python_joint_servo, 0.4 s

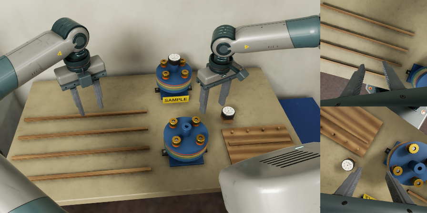R joints 119 26 -114 103 -67 75 50, 582 -105 1001, 0 0 -100, -31 95 0, 68. L joints 115 49 -100 101 -72 96 -107, 586 297 1062, 0 0 -100, 36 -93 0, 50. Torso joints 639. Camera -33 176 1688, 68 -11 -73, -17 -99 -1
right.servo_j([2.077, 0.450, -1.994, 1.791, -1.163, 1.307, 0.870])
right.gripper.move(0.068)
left.servo_j([2.010, 0.851, -1.745, 1.767, -1.260, 1.668, -1.871])
left.gripper.move(0.050)
torso.move(0.639)

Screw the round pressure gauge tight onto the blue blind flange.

right.servo_j([2.026, 0.491, -1.961, 1.774, -1.206, 1.342, 0.465])
